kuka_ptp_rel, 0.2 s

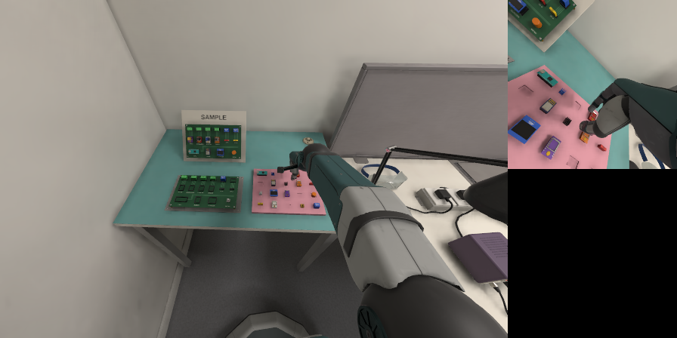R joints -81 35 81 27 0, 149 669 67, 0 0 -100, 15 99 0, 13, tips 15 27 125, 15 66 126, 6 44 74. Torso joints 477. Base. Head 83 49. Camera -51 252 605, 7 65 -76, 99 -11 0

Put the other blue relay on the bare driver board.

PTP_REL {A1 2.20, A2 -4.86, A3 7.93, A4 -3.13, A5 -2.96}
GRIP(13.2)
